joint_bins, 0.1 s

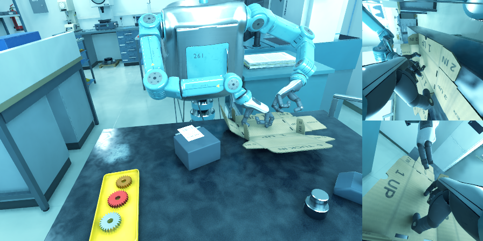R joints 63 6 -82 91 45 -56 14, 417 131 6, 0 1 -100, 35 94 1, 37, tips 15 11 112, 15 83 114, 6 43 75. L joints -18 67 -3 124 94 -24 -109, 412 269 45, 75 -9 -66, 11 99 -1, 26, tips 16 -19 107, 16 -75 108, 7 -44 74. Torso joints 246. Base. Camera 1129 -250 477, -87 9 -48, 15 99 -8

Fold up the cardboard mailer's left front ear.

128 128 128 128 128 128 128 90 128 128 128 128 128 128 128 128 128 133 134 126 127 132 119 139 69 128 128 128 128 128 128 128 128 128 128 128 128 128
